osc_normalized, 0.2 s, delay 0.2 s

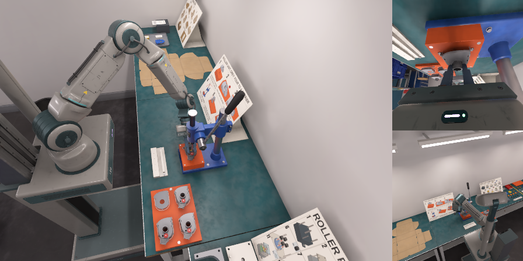R 514 6 89, -1 -66 -75, 100 0 -1, 21. Camera 398 -526 888, 16 62 -77, 98 -22 2

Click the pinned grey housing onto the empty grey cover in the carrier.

[0.000, 0.001, 0.029, 0.000, 0.000, 0.000, 1.00]
